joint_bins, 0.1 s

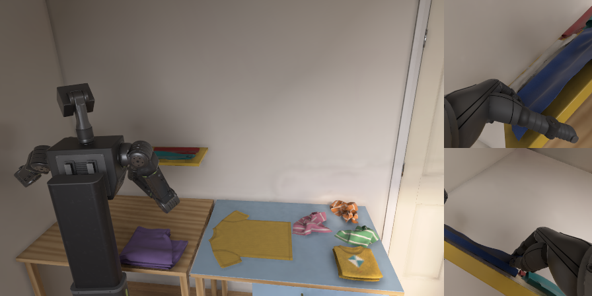R joints 13 17 -43 112 -63 -41 84, 555 -35 1198, 89 21 -41, 44 -7 90, 0, tips 12 34 105, 17 42 105, 3 39 105, -11 38 102, -23 40 92. L joints 41 46 -37 100 47 -52 18, 621 215 1183, 29 -16 -94, -89 31 -33, 60, tips 60 23 86, 18 -50 105, 3 -50 106, -8 -34 55, -18 -33 50. Torso joints 939. Base. Camera -1212 -596 1906, 93 2 -36, 1 -100 -5

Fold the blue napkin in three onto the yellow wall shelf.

128 128 128 128 128 128 128 0 128 128 128 128 128 128 128 128 128 128 129 128 128 128 128 128 128 128 128 128 128 128 191 128 128 128 128 128 128 128 128 128 128 128 128 128 128 128 128 128 128 128
